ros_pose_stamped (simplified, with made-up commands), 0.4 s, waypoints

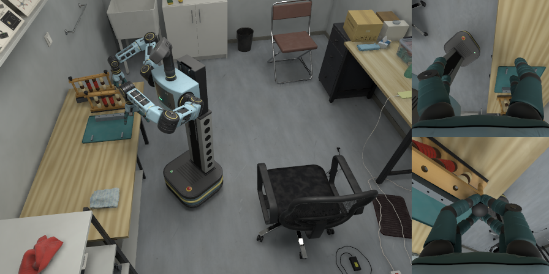R 186 -514 967, 0 1 -100, -100 -3 0, 0, tips 20 -6 130, 19 7 130, -19 8 130, -19 -8 130. L 349 36 1126, 0 0 -100, 81 -59 0, 112, tips 19 66 131, 19 -66 131, -19 -66 131, -19 66 131. Base. Camera 784 1250 2262, -41 -54 -74, -76 65 -5
right_pose: {position: {x: 0.1856, y: -0.5142, z: 0.9666}, orientation: {x: -0.719, y: 0.695, z: 0.001, w: 0.004}}
right_gripper: {position: 0.0000}
right_thumb: {thumb_x: 0.0197, thumb_y: -0.0064, thumb_z: 0.1297}
right_index: {index_x: 0.0186, index_y: 0.0072, index_z: 0.1303}
right_middle: {middle_x: -0.0186, middle_y: 0.0076, middle_z: 0.1301}
right_ring: {ring_x: -0.0186, ring_y: -0.0085, ring_z: 0.1303}
left_pose: {position: {x: 0.3486, y: 0.0362, z: 1.1263}, orientation: {x: 0.891, y: 0.454, z: 0.000, w: 0.000}}
left_gripper: {position: 0.1117}
left_thumb: {thumb_x: 0.0185, thumb_y: 0.0661, thumb_z: 0.1310}
left_index: {index_x: 0.0186, index_y: -0.0661, index_z: 0.1310}
left_middle: {middle_x: -0.0186, middle_y: -0.0661, middle_z: 0.1310}
left_ring: {ring_x: -0.0186, ring_y: 0.0661, ring_z: 0.1310}
base: {forward: 0.0000, left: 0.0000, turn_left: 0.000}

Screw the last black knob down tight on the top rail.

right_pose: {position: {x: 0.1862, y: -0.5136, z: 0.9682}, orientation: {x: -0.296, y: 0.955, z: 0.001, w: 0.000}}
right_thumb: {thumb_x: 0.0186, thumb_y: 0.0015, thumb_z: 0.1266}
right_index: {index_x: 0.0186, index_y: -0.0080, index_z: 0.1234}
right_middle: {middle_x: -0.0186, middle_y: -0.0069, middle_z: 0.1234}
right_ring: {ring_x: -0.0186, ring_y: 0.0056, ring_z: 0.1234}
left_pose: {position: {x: 0.3485, y: 0.0369, z: 1.1262}, orientation: {x: 0.891, y: 0.453, z: -0.003, w: 0.001}}
